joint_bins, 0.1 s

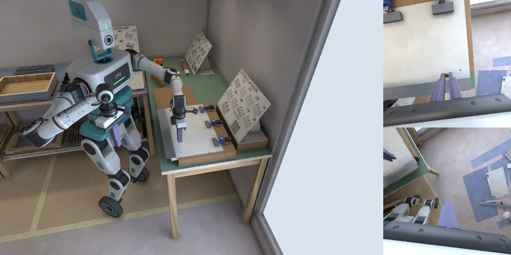R joints 95 68 -67 112 103 -115 47, 379 -340 279, 0 0 -100, 0 -100 0, 0. L joints 79 0 -78 61 -105 96 96, 523 -20 95, -2 1 -100, 61 -80 -2, 12. Torso joints 379. Base. Camera 1002 -919 1028, -32 70 -64, 91 42 1

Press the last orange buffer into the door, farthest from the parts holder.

128 128 128 128 128 128 128 0 130 113 127 102 127 124 118 1 128 128 128 128
